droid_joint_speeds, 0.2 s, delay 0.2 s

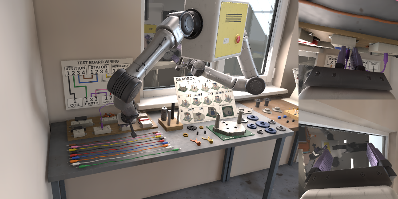R joints -33 6 -35 139 34 18 6, 282 -63 1185, 86 20 48, -52 38 76, 94. L joints -8 60 -51 106 -27 -20 74, 318 317 818, 65 -31 -69, 43 90 0, 17. Torso joints 502. Base. Camera -616 1082 1411, 65 -67 -35, -71 -70 3

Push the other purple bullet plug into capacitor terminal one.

[0.00, 0.00, 0.00, 0.00, 0.00, 0.00, 0.00, 0.00, 0.52, 0.07, -0.49, 0.10, 0.85, -0.32, -0.53, 0.82, 0.000, 0.000, 0.000, 0.00]
